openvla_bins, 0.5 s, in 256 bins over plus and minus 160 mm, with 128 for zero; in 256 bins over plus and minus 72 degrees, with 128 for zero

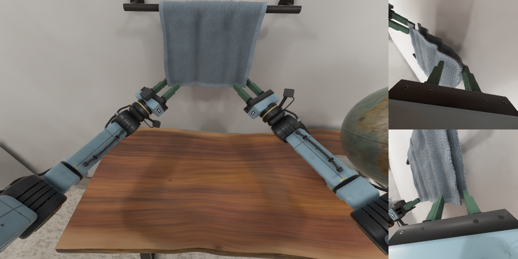R 169 -157 607, -59 -75 30, 78 -44 44, 46. L -82 -164 621, 68 -69 25, -70 -51 50, 45. Camera 1350, 0 -71 -71

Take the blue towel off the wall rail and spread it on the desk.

128 127 127 128 128 128 1 128 128 128 128 128 128 0
